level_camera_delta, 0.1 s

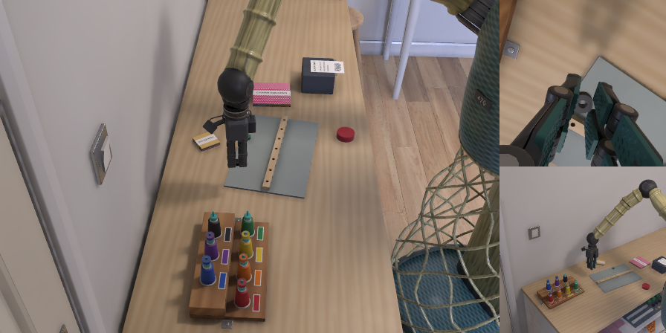R -32 961 1113, 0 100 0, -8 0 100, 17. Base. Camera 1080, 0 67 75, 100 0 0

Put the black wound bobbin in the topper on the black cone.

R488487452500504501497 B500500500
